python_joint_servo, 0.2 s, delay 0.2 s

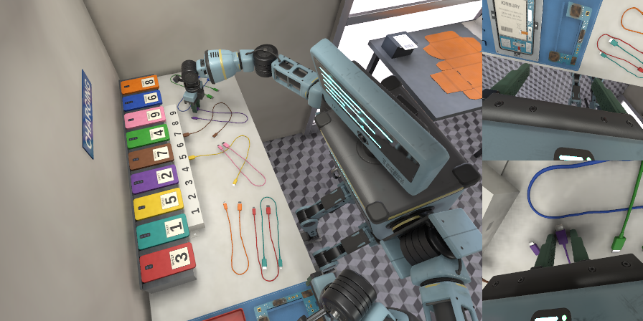R joints 108 69 -90 60 92 -80 24, 503 -632 862, 1 1 -100, -56 -83 -2, 27. L joints 137 66 -81 126 113 -107 63, 367 299 1093, 1 1 -100, -2 -100 -1, 110. Torso joints 408. Base. Camera 566 299 1857, -15 -51 -85, -96 29 0
right.servo_j([1.879, 1.211, -1.575, 1.042, 1.611, -1.404, 0.417])
right.gripper.move(0.027)
left.servo_j([2.395, 1.155, -1.422, 2.195, 1.970, -1.871, 1.093])
left.gripper.move(0.110)
torso.move(0.408)
base.move(0.000, 0.000, 0.000)

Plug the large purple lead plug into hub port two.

right.servo_j([1.876, 1.210, -1.575, 1.041, 1.612, -1.401, 0.418])
right.gripper.move(0.000)
left.servo_j([2.395, 1.154, -1.422, 2.193, 1.969, -1.872, 1.092])
